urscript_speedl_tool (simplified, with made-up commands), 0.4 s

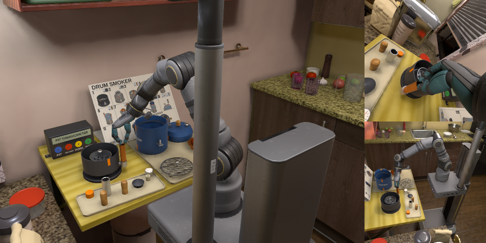R -228 567 1032, 0 100 0, -98 0 -22, 4, tips 13 31 105, 20 48 106, 5 47 105. Base. Camera 718, 0 43 90, 100 0 0

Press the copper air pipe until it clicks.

speedl(in_tool([0.003, 0.000, 0.029, 0.00, 0.00, 0.00]), a=5)
rq_move(244)
set_thumb([0.000, 0.000, 0.000])
set_index([0.000, 0.000, 0.000])
set_middle([0.000, 0.000, 0.000])
set_base([0.000, 0.000, 0.000])
